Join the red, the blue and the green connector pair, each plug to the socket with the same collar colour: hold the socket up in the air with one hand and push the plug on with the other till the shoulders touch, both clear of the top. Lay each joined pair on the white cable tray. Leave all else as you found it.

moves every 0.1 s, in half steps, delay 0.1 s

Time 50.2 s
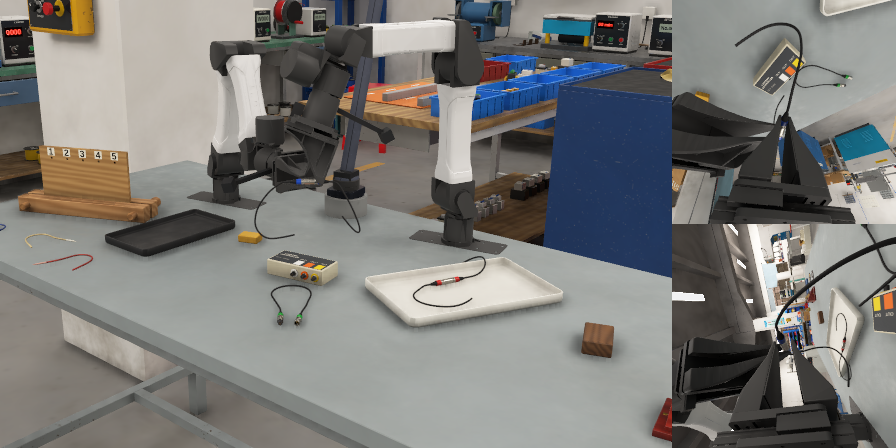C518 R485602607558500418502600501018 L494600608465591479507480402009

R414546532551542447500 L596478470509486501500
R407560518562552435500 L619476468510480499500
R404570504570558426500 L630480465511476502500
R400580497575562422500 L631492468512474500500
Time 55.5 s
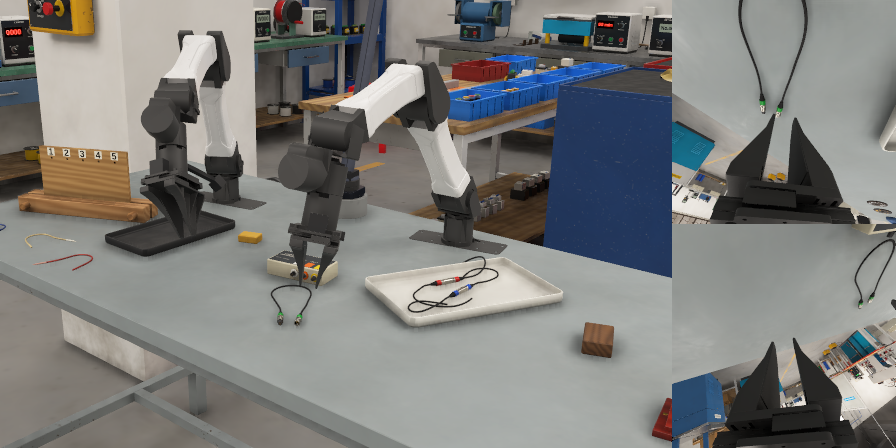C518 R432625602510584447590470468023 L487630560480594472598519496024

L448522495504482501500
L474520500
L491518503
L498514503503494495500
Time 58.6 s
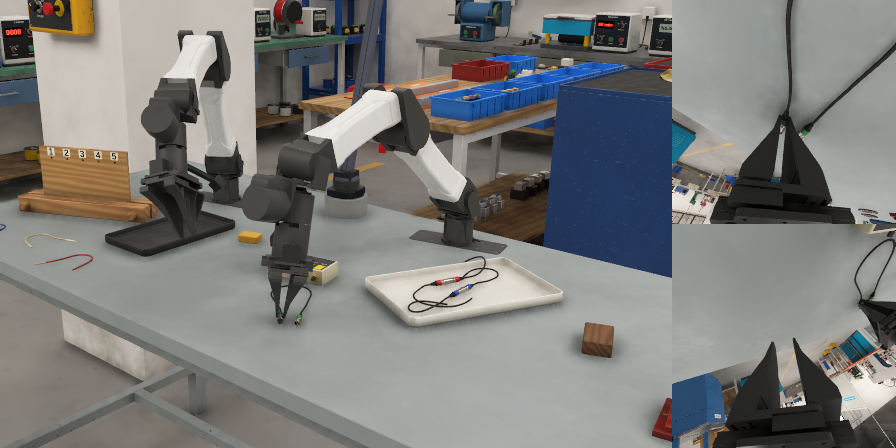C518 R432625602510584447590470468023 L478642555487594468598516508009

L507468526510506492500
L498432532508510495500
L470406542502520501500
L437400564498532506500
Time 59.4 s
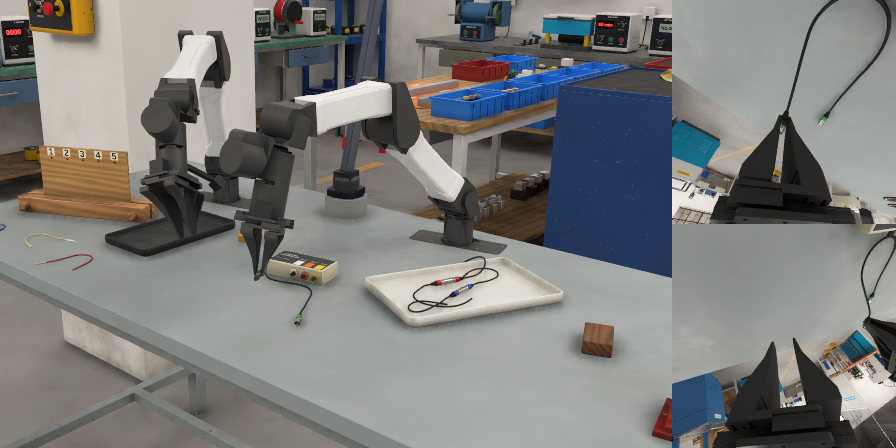C518 R432625602510584447590470468023 L466625566479593470598518489009

L427518574497538505500
L440542559498532503500
L452556545498524503500
L463560531498518503500
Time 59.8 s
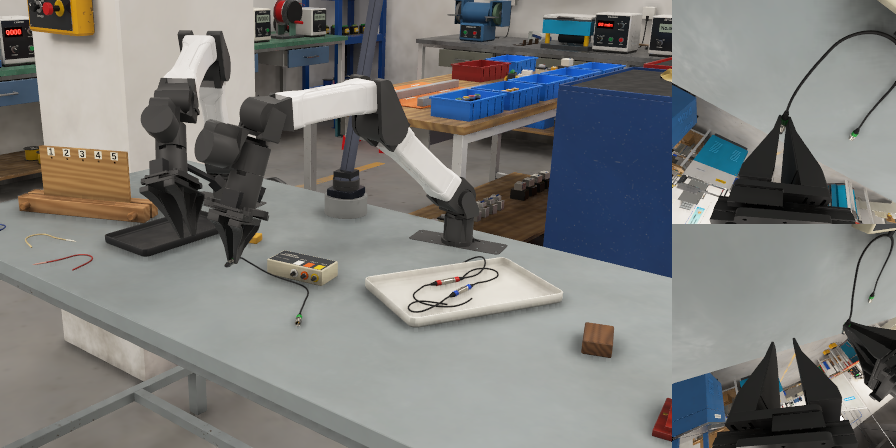C518 R432625602510584447590470468023 L456627579473593474594520472009

L471558519
L480552513498508503500
L487542508499506502500
L491532506
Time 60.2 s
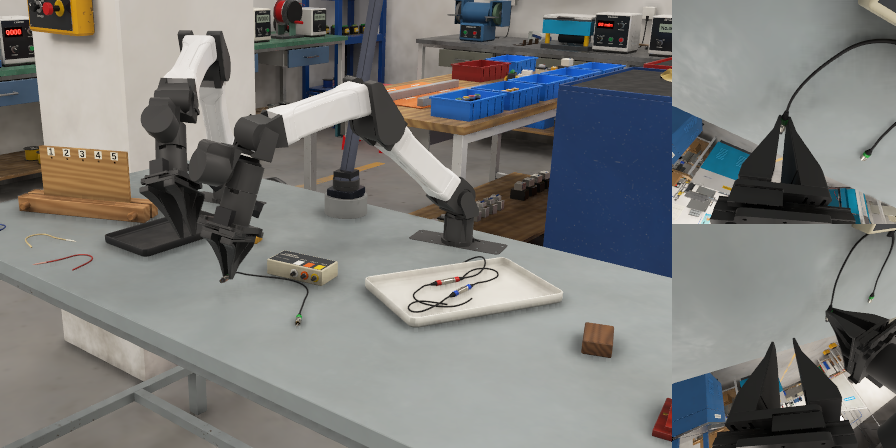C518 R432625602510584447590470468023 L453636582472593476593519467009

L494526506499504502500
L496520507
hold
L492502505499504502500
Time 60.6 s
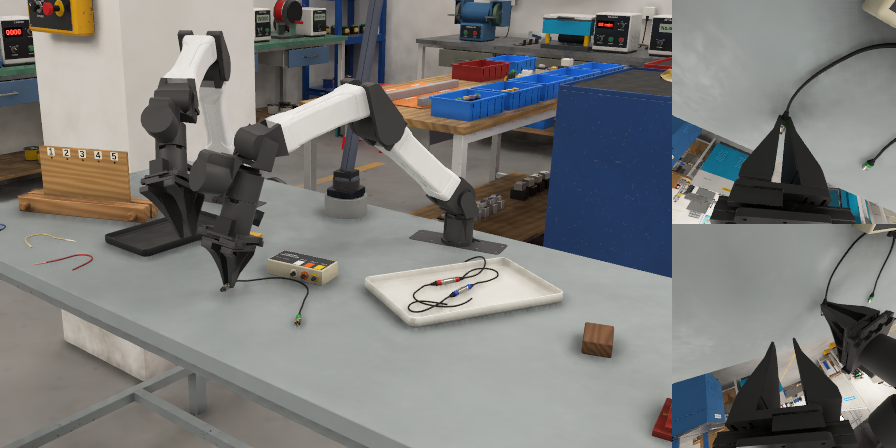C518 R432625602510584447590470468023 L454639582473593476593519467009

L492500505
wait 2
L495516504501502498500
L496530502502500497500
L497534501
L499538502
hold
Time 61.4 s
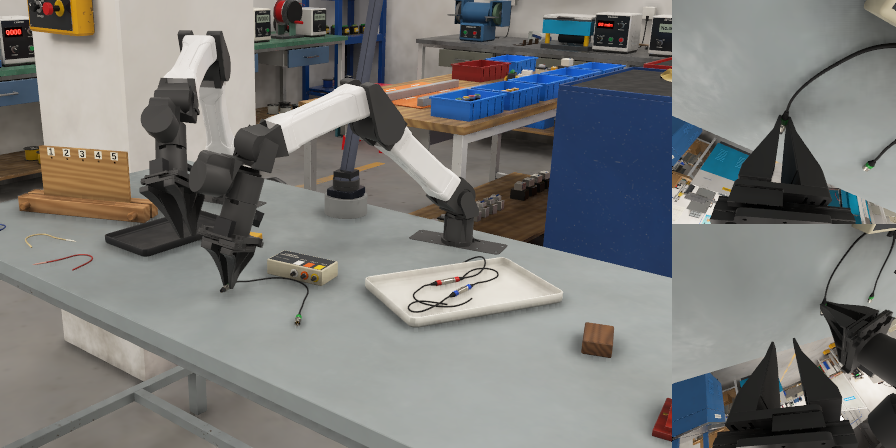C518 R432625602510584447590470468023 L454640582473593476593519467009

L499528502502500497510
hold
L501526503
hold
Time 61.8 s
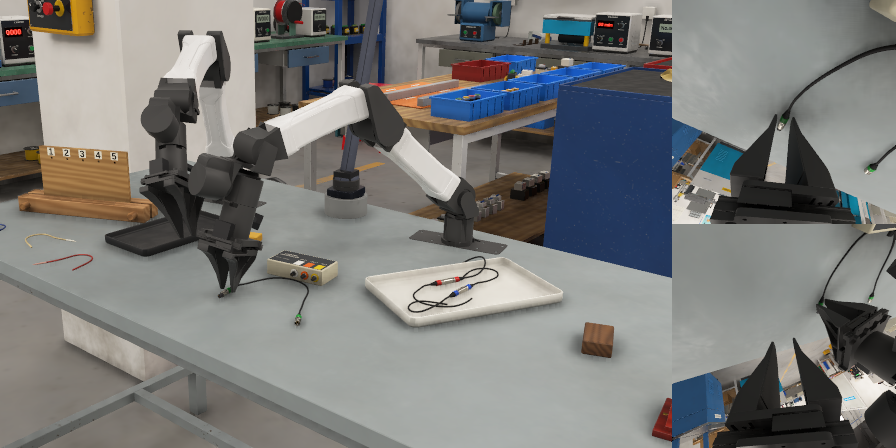C518 R432625602510584447590470468023 L453641582473593476593519467019

L501522503
R502510497504502498500 L507508507504500493500
R504512493506504499500 L516488508507500490500
R515514484 L524450496504496493500
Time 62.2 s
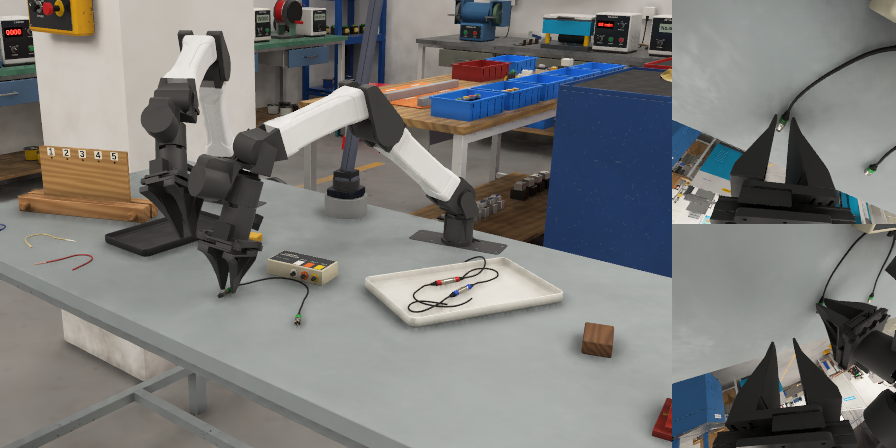C518 R432625602510584447590470468023 L453641582473593476593518467019

R527518473507506500500 L533414479502492501505
R549522458509506501500 L560408448500482507500
R569526445 L591414419499472509500
R581528438 L613424390496464514500
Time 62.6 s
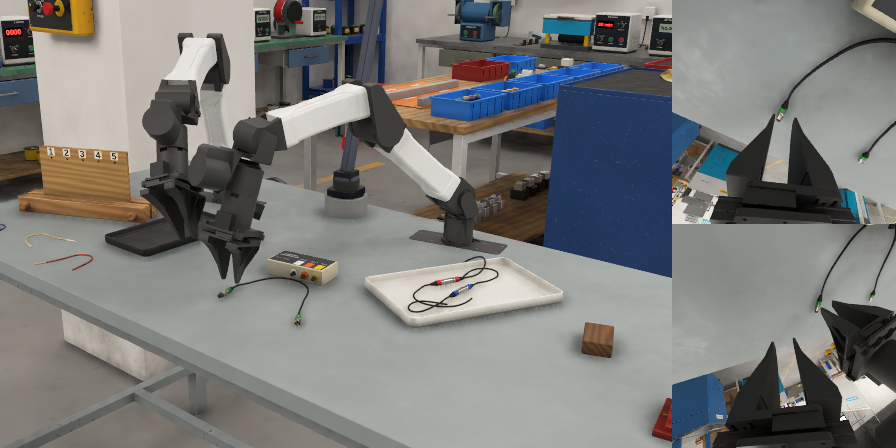C518 R435626599509585447590470467023 L456636581475594477594518469024

R579532437 L622446379495460516500
R570536441506504502500 L616478392496462514500
R559540446 L599502414498468511500
R545542460506504502500 L576512442500478507500
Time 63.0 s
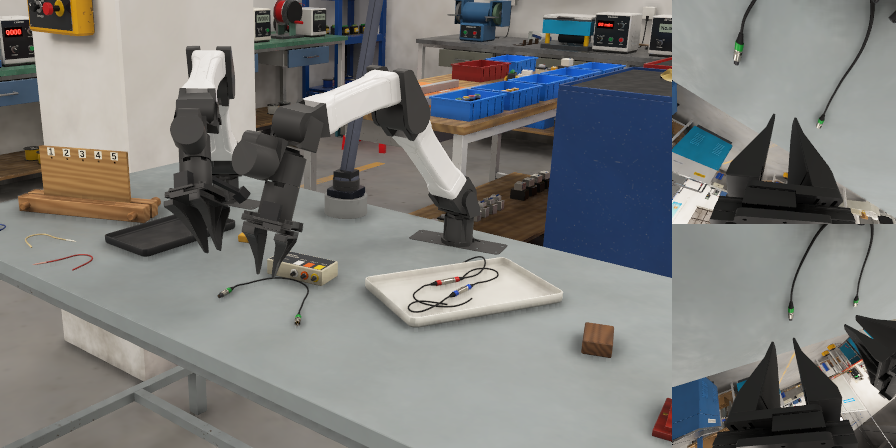C518 R447627588510584447590470469023 L474628564476592470597521487024

R531540475506504502500 L556508462
R517534489 L529494481
R507526497 L509480489495500508500
hold
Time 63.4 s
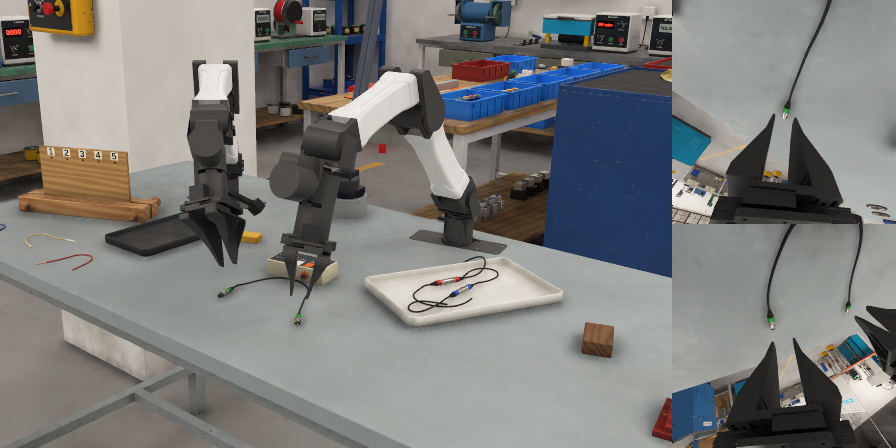C518 R454631582510584447590470469023 L486634557480593471598520498024

L492470495
hold
hold
R497520498505508503500 L498488496496500495500
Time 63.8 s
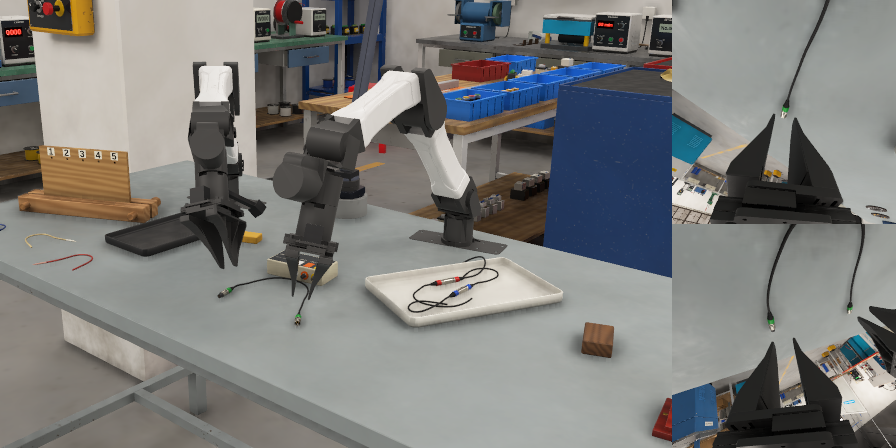C518 R454632582509585447590471468023 L487633556479593470598522498024

R493530496505516508500 L501504496496496488500
R490548493505522510500 L501520491494494480500
R490566493506526513500 L497538486495494475500
R496578495506524513500 L492558490498494475500
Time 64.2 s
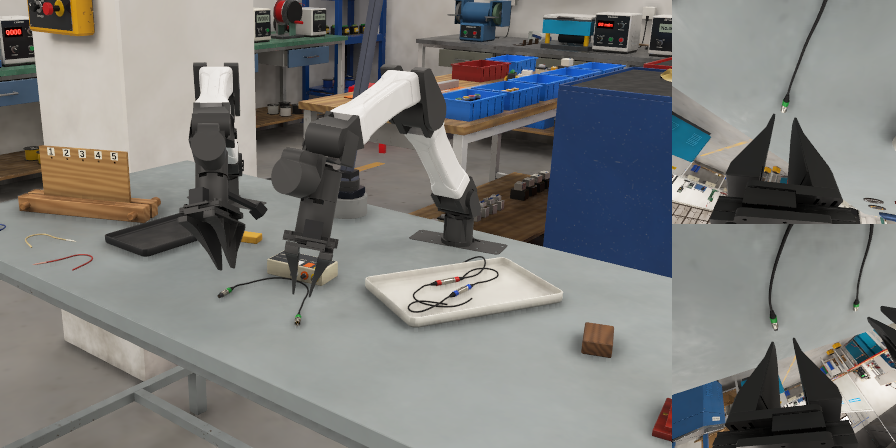C518 R453633581504585448589473463023 L486632555482593467598519499024

R501584496505520510500 L492568497501496477500
R503580502507514507500 L498562503
R501570506507510504500 L501548506
L501530503
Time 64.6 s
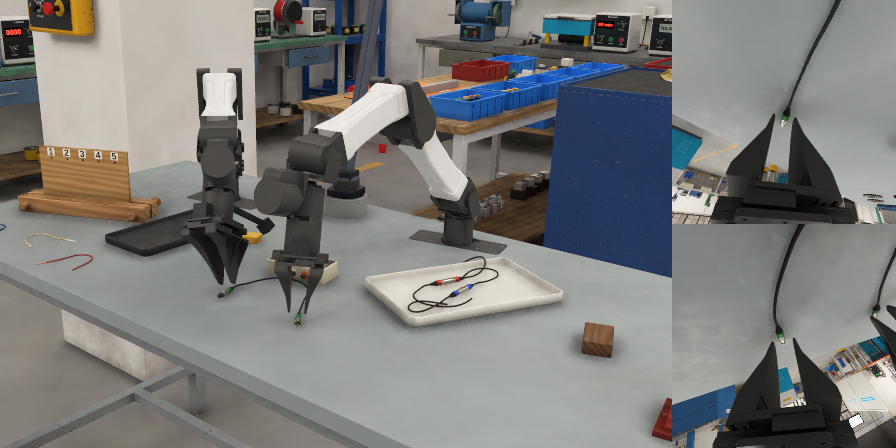C518 R453640581497586449587478456023 L485640554491594467600509499024

R499538502503506502500 L499522502
R501528498
hold
hold
R503516495500502500500 L499520502
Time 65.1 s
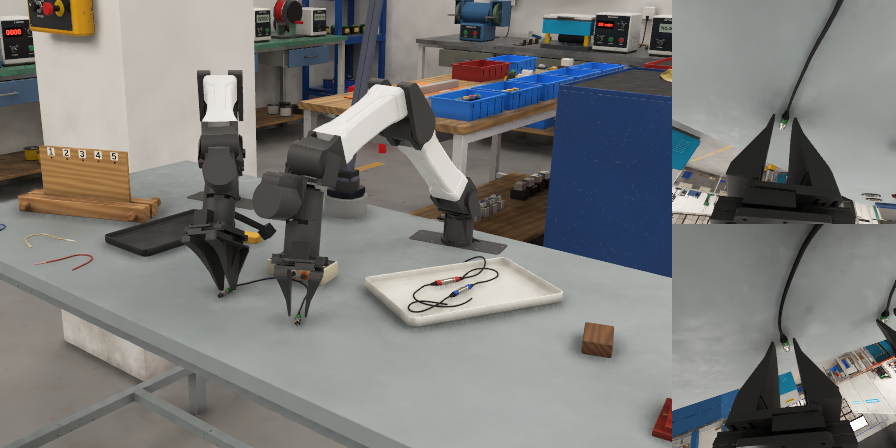C518 R453642582495587450587479455023 L485641554492594466600509500024

R505508492498502496491 L498520499499498497491
R505512492 L499524497501496496500
R505520492501502496500 L501526498
R506530494 L501532498
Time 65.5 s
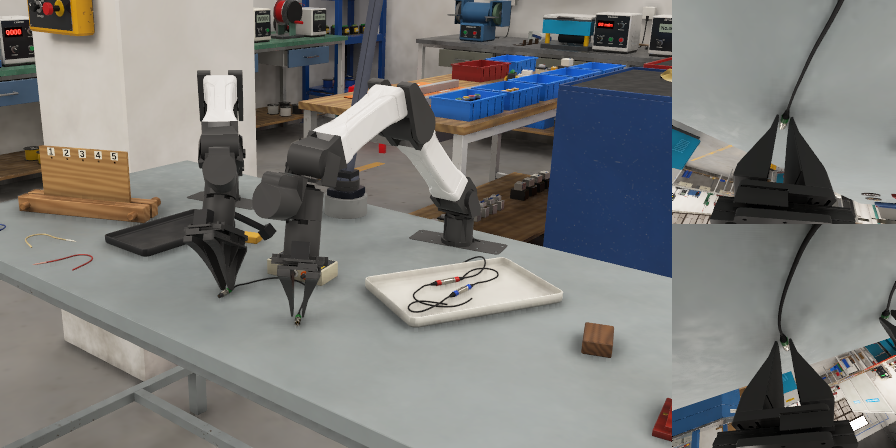C518 R453642581495586450586478455014 L485641554492594466600508500015

R506538499505502496497 L501534498503498495497
R504544501 L500536500
R505548503507500497500 L499538502503498495500
R505550503 L499538502
R505552503508500498488 L501540503504498493488
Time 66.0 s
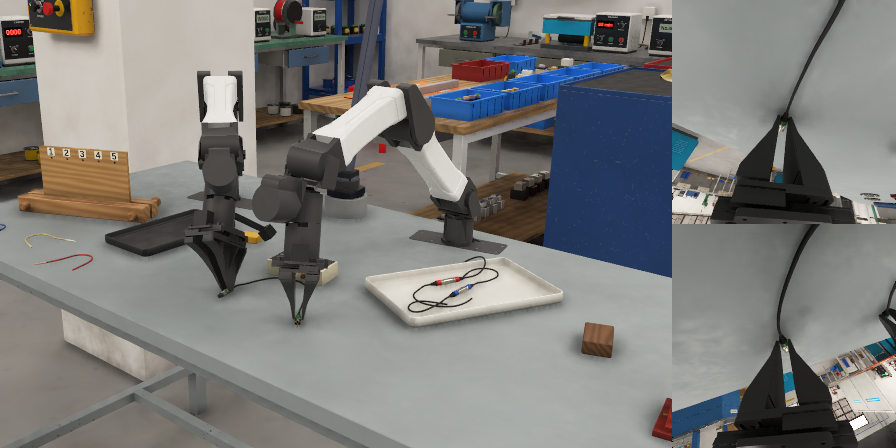C518 R453643581496586450586478454012 L486642554493594466600508501012

hold
R506550506 L501536503506500494500
R506542513513498499500 L507522507509502489500
R505530518517496499500 L513500513514506485500
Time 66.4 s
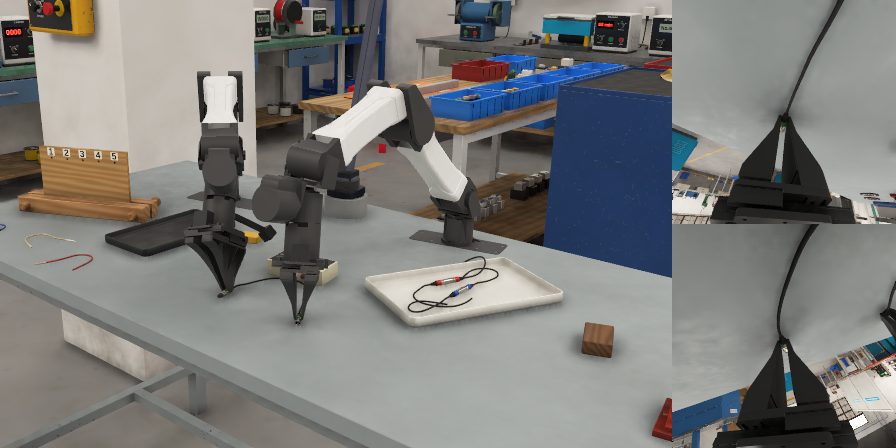C518 R453643581496586449586478455008 L486642554494594466600507501009

R507510519517492499500 L513464513511512483500
R510486521516490498500 L511420512506520483500
R522448521508484495500 L508378513497528486500
R533412519499480494500 L509352515488536490500
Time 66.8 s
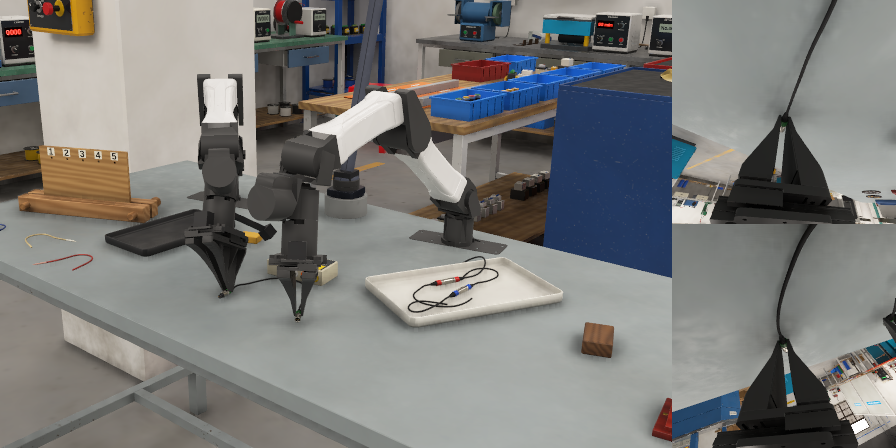C518 R453642581496588452587479455008 L486638553496595469600504499009

R545382520494474491500 L518350531483546489500
R554352523488468490500 L530352549480556482500
R551316528481462485500 L542336561474570481500
R542292535476456482500 L544324567466582483500
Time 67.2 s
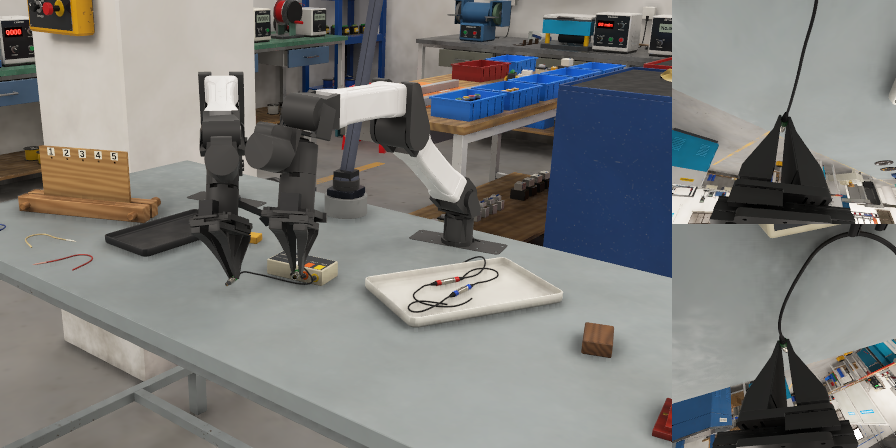C518 R457635583502589454589477461008 L486620554493593463598501482009

R531284544473450480500 L546332580459592478500
R527294554471444479500 L539354583455602478500
R532326564473440480500 L526388584452608475500
R538360573477438480500 L519422584453612474500
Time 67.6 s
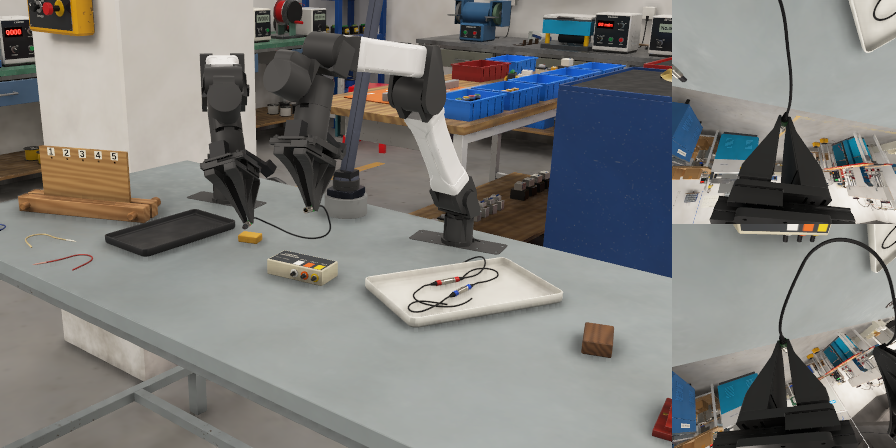C518 R462609586519581445593466482008 L492596566483587454585489448009

R552400577483436482500 L515454586454614472500
R569432581488434482500 L516478592454614472500
R581462581490432482500 L518492597454614472500
R588482581492432483500 L520500604454616472500
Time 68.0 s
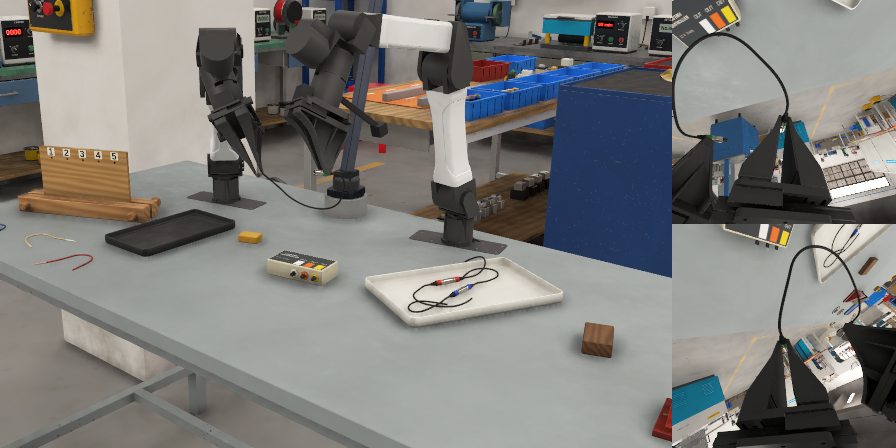C518 R467591594540572444590459511008 L497588581469581451548468418009

R593490580489430483500 L522502605453616474500
R594486578486430481500 L523506604453616474500
R592484579480430480500 L529516602453616474500
R588484581478432479500 L531526602453614474500
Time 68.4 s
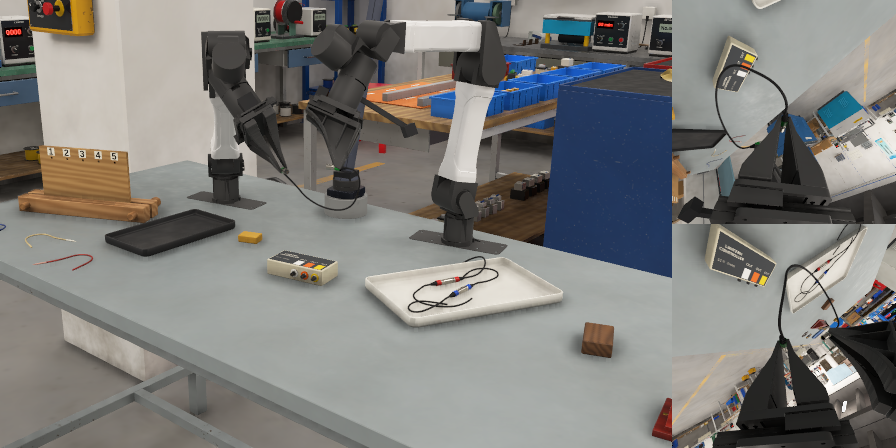C518 R479593605559570460581452535008 L503590599455578456496450414009

R583490581480436480500 L538536599458608473500
R576496574482442481500 L541540594463598473500
R563500560487454484500 L533534577471578479500
R547502545489466488500 L528530556479558484500
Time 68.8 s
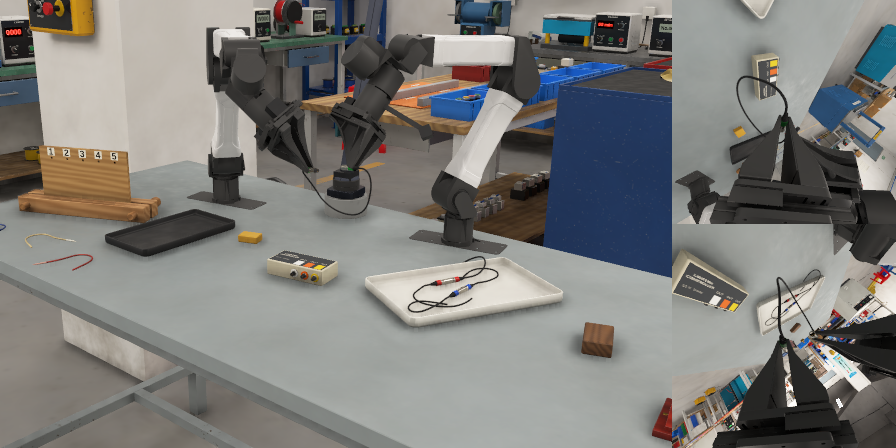C518 R490596617573564476564448557008 L509594614444576467452438438009

R529494529 L518526535
L511520519494522491500
R510478507490492493500
hold
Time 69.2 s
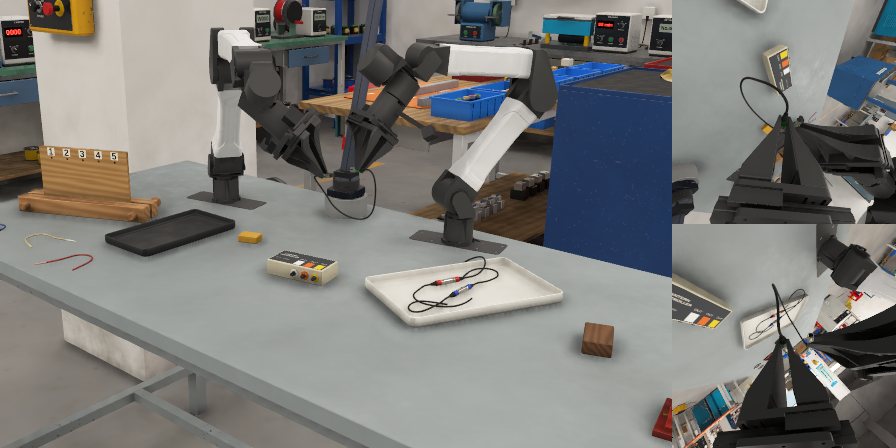C518 R495599622577562486555446564008 L512597621441576473438436456009

hold
R505474503
R505476503 L502510504499504497500
R507488507496496499500 L495502490496496499500
R511498512498496503500 L487496472491490503500
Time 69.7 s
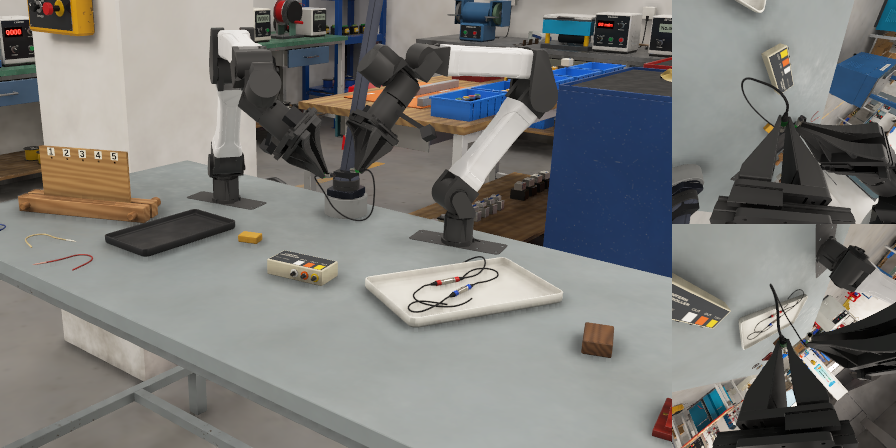C518 R495599622578561486554446565008 L512597621441576473436436457009

R518502516498494506500 L481498464489486502500
R525502521499492504500 L476500460492486502500
R521502519499492504500 L479500467
hold
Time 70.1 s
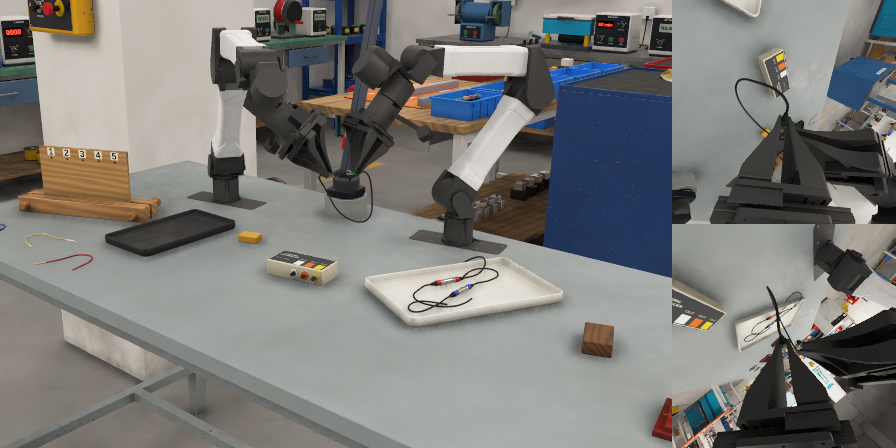C518 R498600624578562488553447566008 L510598618443576469437435457009

L491494485495494504500
hold
hold
hold
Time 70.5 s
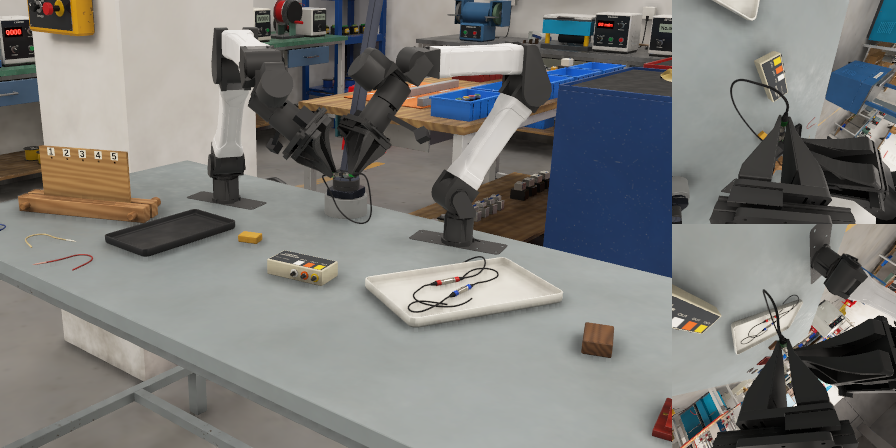C518 R499600625578562489552447567008 L509598616443576467438435456009

hold
R497498501499500502500 L496494495498498503500
R498498499 L492492497
R499496497497500501500 L492492497498500506500
L491492499
R501494496498500499500 L490494501500500507500
R501494496497500498500 L490494505501502506500
R502492494
R504490491492500497500 L490496505504502505500
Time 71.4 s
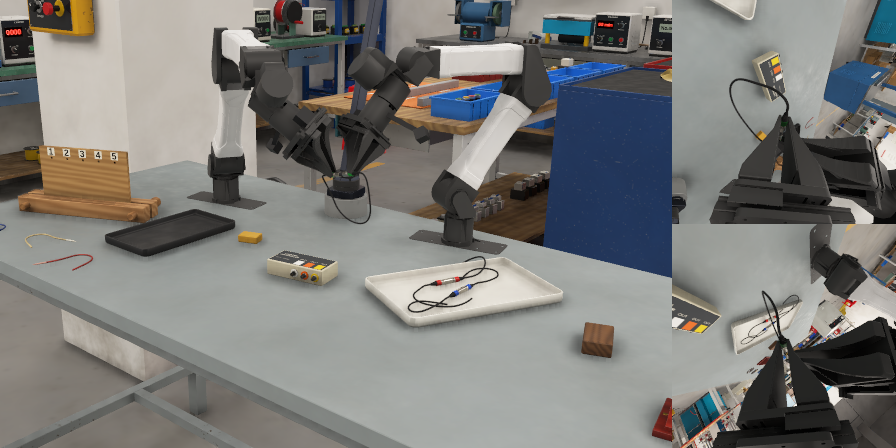C518 R499600625578562489552447567008 L509597616442575467439434457009

R508486484489498495500 L483498511505506508500
R513482477484498492500 L477496516508510510500
R516476472479498491500 L471496522510512511500
R519470467476496489500 L465496528511516512500
hold
R518470469 L465496528511516512500
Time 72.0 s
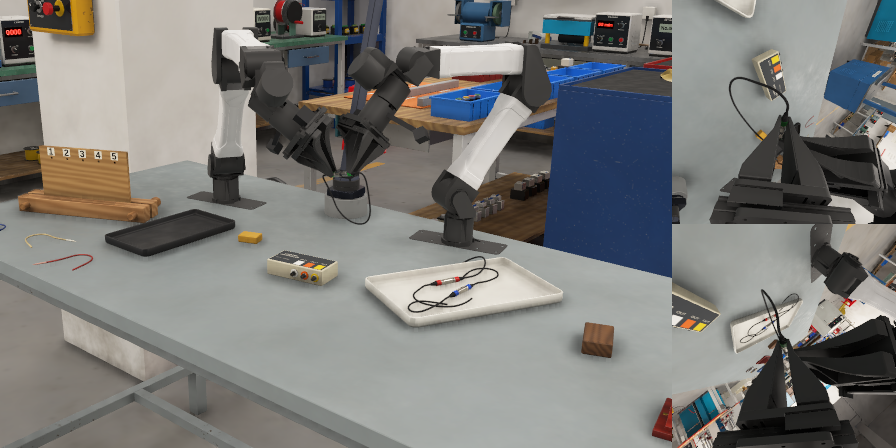C518 R499599624578561489551447568008 L508597617442575469439434457009

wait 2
R527458455467496485500 L457496541516522515500
R536444445457494482500 L444496557521530519500
R547430432446492477500 L434496572528538523500
R556414422438492471500 L422496587533546526500
R563398410428490467500 L411494604538554530500
R573380399419488464500 L401492622543562533500
R577364390409488460500 L393492638550570537500
R582350382399486458500 L391492653556574539500
R592342374388486460500 L393496660564574537500
R602336366378486463500 L400500664571570537500
R614334362372486466500 L405504667577568536500
R622330360367486466500 L407504671580568535500
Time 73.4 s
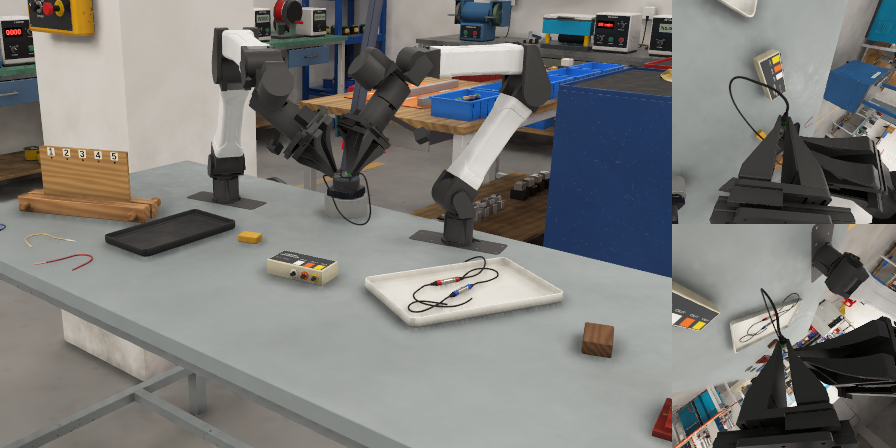C518 R501599623578561487551449570008 L508598618441575470439435455009

R627326363368484464500 L406502670581566536500
R629322369371484464500 L403496666577566539500
R634318372373482460500 L397492665576566540500
R639312376374478456500 L394486662574566544500
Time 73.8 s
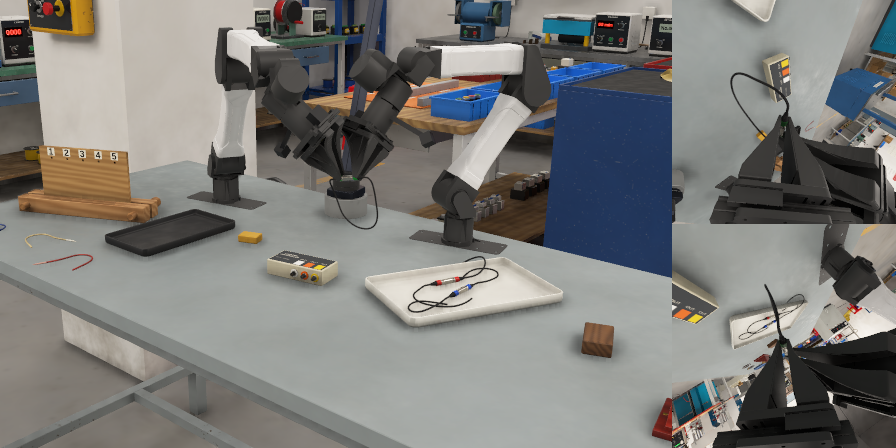C518 R504601623574565483553458574008 L511600619444578472441439448009

R635308373
L383478658
hold
hold
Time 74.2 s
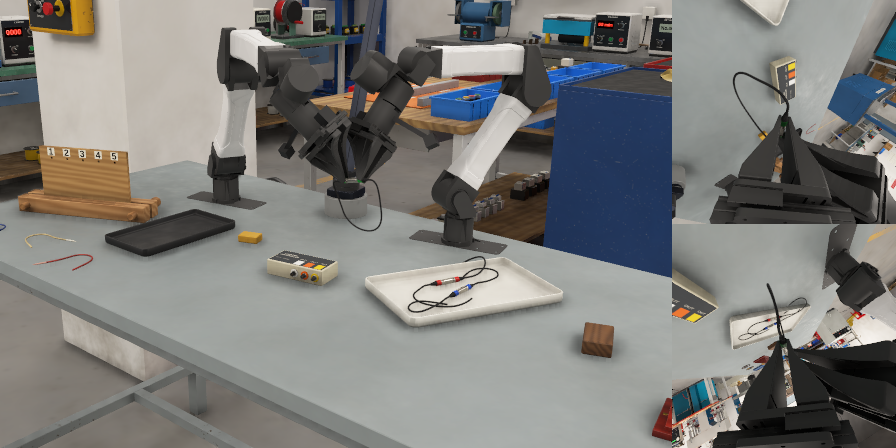C518 R506602623572567483554462575008 L512601619446580473442441444009

hold
R609318380395480448500 L379468634553566551500
R594336392409484450500 L383466613542560549500
R581358402420486455500 L395470599535552545500
R570380412431488460500 L405478586531544537500
R558398423441490466500 L420482572527538532500
R547418435451492473500 L432488556521530526500
R537436448462494478500 L445492543517524521500
R527454463472496484500 L461496530512516515500
R518470476483498489500 L476498518509510508500
R508486491493500496500 L493502507503504502500
R496500507502502501500 L508502495498498496500
R487512520511504505500 L522504488494492491500
R485514523513504506500 L523504486
R487512520 L521504490
R496498509503502502500 L506502499499498497500
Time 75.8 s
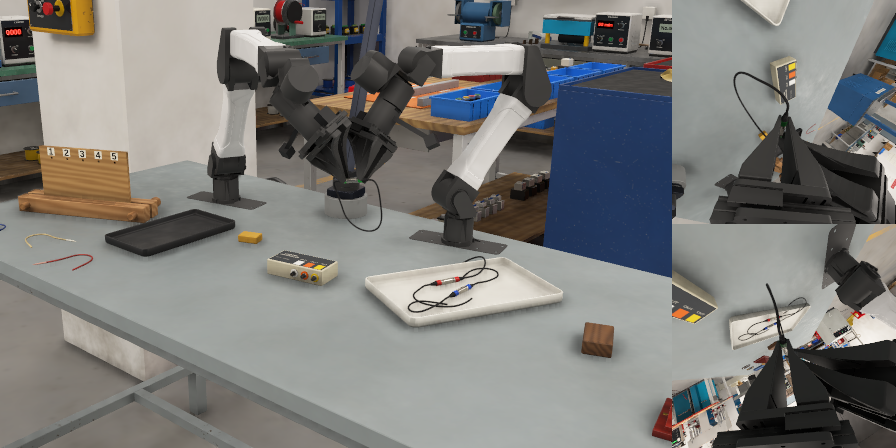C518 R505603624571569484554461574008 L514601618447580471442441444009

R507486497495500497500 L492500509503504502500
R508484495493500496500 L489500510
L489500510505504503500
hold
hold
R506484494492500497510
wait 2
L492498505
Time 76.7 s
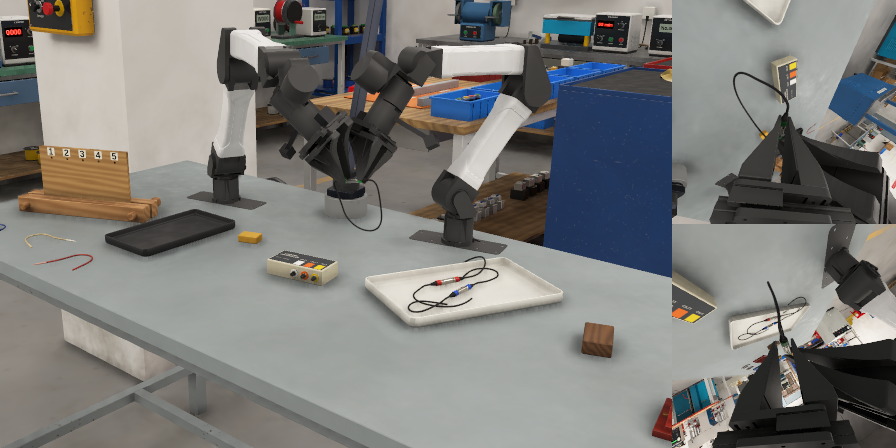C518 R505602624571568483554461575018 L513601619447580472442441444009

R501484498 L493498503501502503500
R494476506497498498500 L499502502502502501500
R481464514498496499500 L506504502501500498500
R464446522 L517500499504498498500
R449430531497494498505 L531492496509494497500
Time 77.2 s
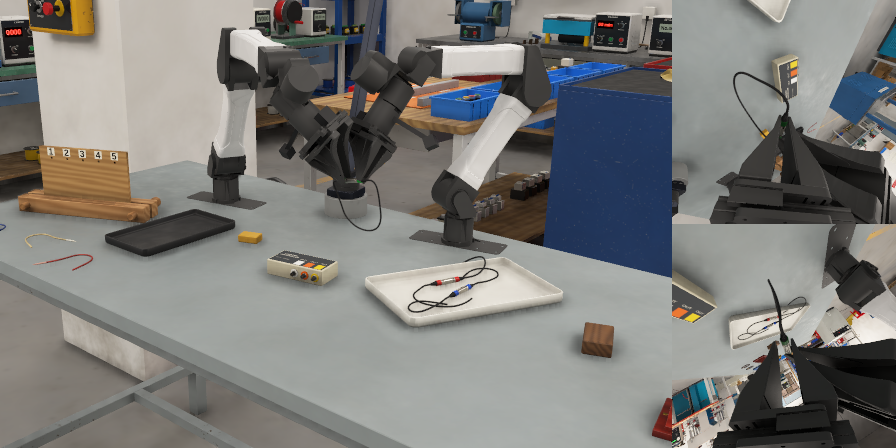C518 R504603624571568484554461575018 L513601619447580472442442444009

R432422534 L550476485516484498500
R423424541493494496500 L566458469522472500500
R422436550 L578448450526462505500
R426458562495492497500 L589456436527454506500
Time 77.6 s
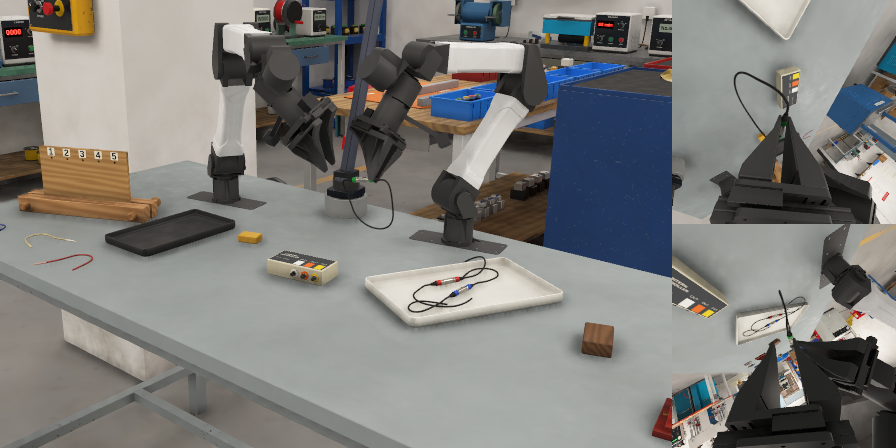C518 R495595626571568483554462575023 L520599614450582472448446434009

R430480571 L601484425530448505500
R432494575 L606510421533446505500
R432498571500494500500 L609526421534446506500
R434500569 L607532420531446508500
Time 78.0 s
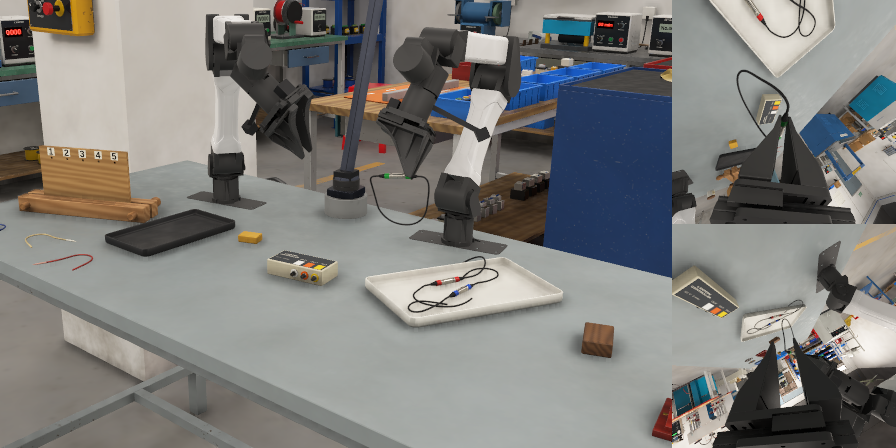C518 R484593634571568483554463576023 L537596600459585466476454415009

R436500568 L603536415525448509500
R441502569497496498500 L596544412521450509500
R446504565 L588558417518452509500
R451506564497496498500 L581570419516454508500
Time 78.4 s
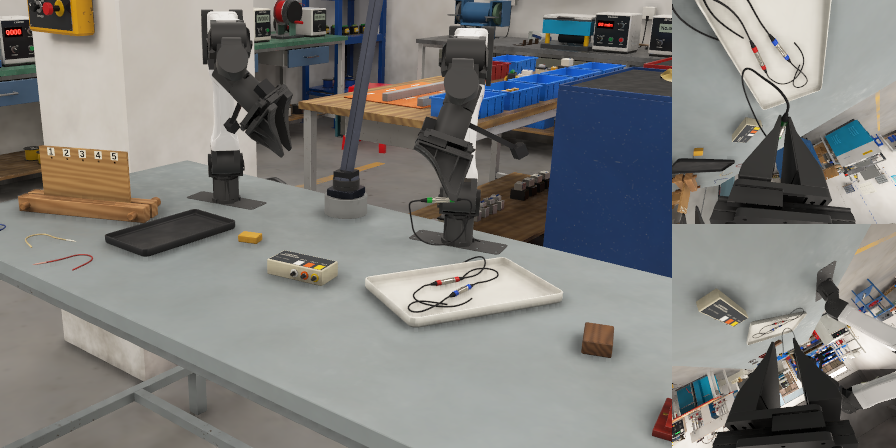C518 R474594643571569482554463576023 L554603589468589469505469405009

R456506560 L580586425513456509500
R458506556497496498500 L578602436513458509500
R462506554 L570614448513462509500
R467506550497498498500 L558618462512468508500
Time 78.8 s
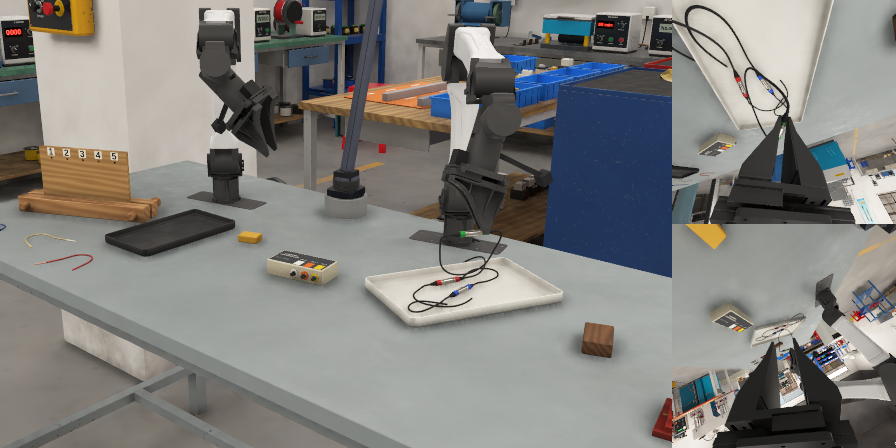C518 R467596650570569481555464576023 L567616579472592471527478406009

R472504546 L540608471507476507500
R477504540 L525594480504484505500
R482500531499498497500 L516580487
R486500525 L510568492499492504500
